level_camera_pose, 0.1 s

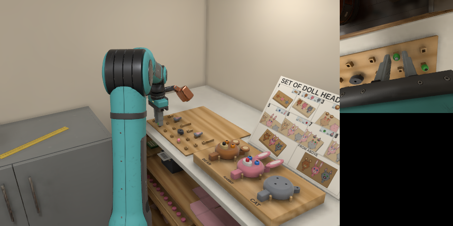R -71 633 1301, 0 100 0, -48 0 88, 26. Base. Camera 666, -1 41 91, 100 3 0
R482658575500600500452500588026 B500500500

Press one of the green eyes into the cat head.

R482658575500600500453500588019
